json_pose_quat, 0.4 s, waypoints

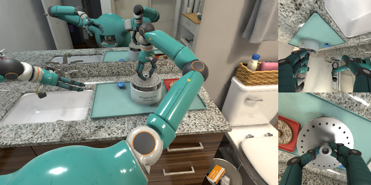R 527 -393 137, -1 0 -100, -22 98 0, 22, tips 0 -20 145, 12 20 146, -12 20 147. L 486 -33 189, 38 -69 -62, 83 54 -9, 92, tips 0 55 146, 12 -54 147, -12 -54 147. Base. Camera -184 -130 581, 77 -24 -59, -30 -95 -1
{"right": {"position": [0.527, -0.393, 0.137], "rotation": [0.005, 0.110, -0.994, 0.002], "gripper": 0.022, "thumb": [0.000, -0.020, 0.145], "index": [0.012, 0.020, 0.146], "middle": [-0.012, 0.020, 0.147]}, "left": {"position": [0.486, -0.033, 0.189], "rotation": [0.362, 0.411, 0.801, -0.243], "gripper": 0.092, "thumb": [0.000, 0.055, 0.146], "index": [0.012, -0.054, 0.147], "middle": [-0.012, -0.054, 0.147]}, "base": [0.000, 0.000, 0.000]}

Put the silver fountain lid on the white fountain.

{"right": {"position": [0.527, -0.393, 0.107], "rotation": [0.011, 0.109, -0.994, 0.001], "gripper": 0.007, "thumb": [0.000, -0.004, 0.139], "index": [0.012, 0.009, 0.143], "middle": [-0.012, 0.007, 0.142]}, "left": {"position": [0.487, -0.034, 0.189], "rotation": [0.365, 0.411, 0.799, -0.243], "thumb": [0.000, 0.055, 0.145], "index": [0.012, -0.053, 0.146]}}
